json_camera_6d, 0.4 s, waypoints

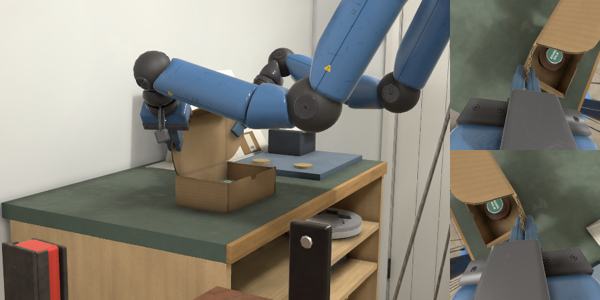R 25 -50 1633, -55 79 -28, -59 -13 80, 7. L -108 -15 1425, 13 61 78, 98 3 -18, 7. Base. Camera 371, 1 -99 -17
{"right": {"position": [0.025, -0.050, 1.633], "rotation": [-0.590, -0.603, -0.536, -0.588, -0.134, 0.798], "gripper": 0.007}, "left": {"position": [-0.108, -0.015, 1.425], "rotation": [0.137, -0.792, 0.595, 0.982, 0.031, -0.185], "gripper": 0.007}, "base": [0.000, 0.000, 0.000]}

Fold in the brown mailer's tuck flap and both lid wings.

{"right": {"position": [0.031, -0.046, 1.615], "rotation": [-0.730, -0.677, -0.092, 0.025, -0.161, 0.987], "gripper": 0.000}, "left": {"position": [-0.088, -0.015, 1.428], "rotation": [-0.325, -0.780, 0.536, 0.897, -0.075, 0.436], "gripper": 0.000}, "base": [0.000, 0.000, 0.000]}
